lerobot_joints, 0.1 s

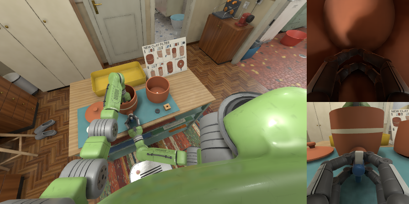R joints -58 -28 28 70 58 70 5, 456 2 56, 100 1 0, 1 -100 0, 0, tips 19 -5 141, 18 4 141, -18 4 142, -18 -4 142. L joints -20 28 32 35 132 139 -121, 533 4 58, -26 0 -97, 1 -100 0, 0, tips 18 6 146, 18 -7 146, -18 -5 144, -18 6 145. Torso joints 747. Base. Camera 97 -27 760, 50 -20 -84, -38 -93 0
{"right_j1.pos": -57.9, "right_j2.pos": -27.8, "right_j3.pos": 27.8, "right_j4.pos": 69.6, "right_j5.pos": 58.1, "right_j6.pos": 69.7, "right_j7.pos": 4.6, "right_grip.pos": 0, "right_thumb_x.pos": 19.1, "right_thumb_y.pos": -5.1, "right_thumb_z.pos": 140.9, "right_index_x.pos": 18.4, "right_index_y.pos": 3.6, "right_index_z.pos": 141.3, "right_middle_x.pos": -18.4, "right_middle_y.pos": 4.1, "right_middle_z.pos": 141.6, "right_ring_x.pos": -18.4, "right_ring_y.pos": -4.5, "right_ring_z.pos": 141.7, "left_j1.pos": -20.4, "left_j2.pos": 28.3, "left_j3.pos": 31.5, "left_j4.pos": 34.9, "left_j5.pos": 132.2, "left_j6.pos": 139.4, "left_j7.pos": -121.2, "left_grip.pos": 0, "left_thumb_x.pos": 18.4, "left_thumb_y.pos": 6.3, "left_thumb_z.pos": 146.1, "left_index_x.pos": 18.4, "left_index_y.pos": -6.8, "left_index_z.pos": 146.2, "left_middle_x.pos": -18.4, "left_middle_y.pos": -5.2, "left_middle_z.pos": 144.3, "left_ring_x.pos": -18.4, "left_ring_y.pos": 6.5, "left_ring_z.pos": 145.0, "t1.pos": 746.7, "forward.pos": 0.0, "left.pos": 0.0, "turn_left.pos": 0.0}

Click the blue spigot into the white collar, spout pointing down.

{"right_j1.pos": -56.8, "right_j2.pos": -27.1, "right_j3.pos": 27.9, "right_j4.pos": 69.2, "right_j5.pos": 58.5, "right_j6.pos": 68.7, "right_j7.pos": 4.8, "right_grip.pos": 4, "right_thumb_x.pos": 18.2, "right_thumb_y.pos": -15.3, "right_thumb_z.pos": 146.6, "right_index_x.pos": 18.4, "right_index_y.pos": 13.2, "right_index_z.pos": 146.1, "right_middle_x.pos": -18.4, "right_middle_y.pos": 13.7, "right_middle_z.pos": 146.3, "right_ring_x.pos": -18.4, "right_ring_y.pos": -13.1, "right_ring_z.pos": 146.4, "left_j1.pos": -20.5, "left_j2.pos": 27.8, "left_j3.pos": 31.4, "left_j4.pos": 34.7, "left_j5.pos": 132.2, "left_j6.pos": 139.9, "left_j7.pos": -121.4, "left_grip.pos": 0, "left_thumb_x.pos": 18.4, "left_thumb_y.pos": 3.9, "left_thumb_z.pos": 145.2, "left_index_x.pos": 18.4, "left_index_y.pos": -3.5, "left_index_z.pos": 144.3, "left_middle_x.pos": -18.4, "left_middle_y.pos": -6.2, "left_middle_z.pos": 144.3, "left_ring_x.pos": -18.4, "left_ring_y.pos": 4.9, "left_ring_z.pos": 145.0, "t1.pos": 746.5, "forward.pos": -0.1, "left.pos": -0.1, "turn_left.pos": 0.0}
